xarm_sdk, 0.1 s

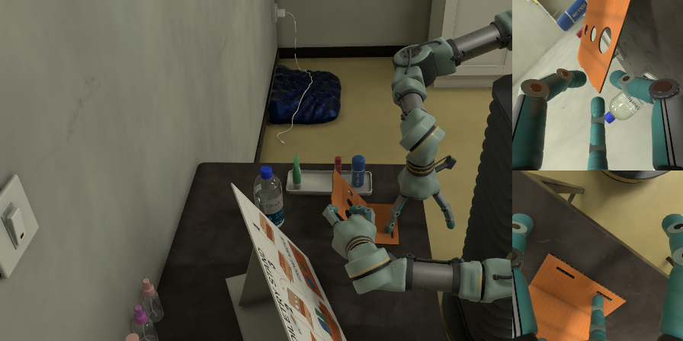R 411 80 24, -5 -12 -99, -1 99 -12, 142, tips 0 -82 147, 71 41 147, -71 41 147. L 591 172 105, 13 -95 -28, 12 30 -95, 31, tips 0 24 146, 20 -11 146, -20 -11 146. Base. Camera 680 1140 978, 8 -79 -60, -100 -4 -8
right.set_servo_cartesian([410.7, 79.8, 24.3, -173.2, -3.2, 180.0])
right.set_gripper_position(850)
right.move_thumb(0.0, -81.9, 146.6)
right.move_index(70.7, 40.8, 146.7)
right.move_middle(-71.3, 41.1, 147.1)
left.set_servo_cartesian([590.6, 171.9, 104.8, -106.5, 8.7, -174.8])
left.set_gripper_position(186)
left.move_thumb(0.0, 24.1, 146.5)
left.move_index(20.1, -11.5, 146.1)
left.move_middle(-20.4, -11.4, 146.2)
base.move(0.0, 0.0, 0.0)

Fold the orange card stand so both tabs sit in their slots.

right.set_servo_cartesian([409.5, 78.4, 19.3, -172.1, -4.7, 180.0])
right.move_thumb(0.0, -81.8, 146.7)
right.move_middle(-67.3, 39.4, 149.0)
left.set_servo_cartesian([587.9, 175.9, 68.7, -107.6, -4.3, -174.4])
left.set_gripper_position(189)
left.move_thumb(0.0, 23.6, 146.3)
left.move_index(20.4, -11.6, 146.2)
left.move_middle(-20.7, -11.5, 146.3)
base.move(0.1, 0.1, 0.0)
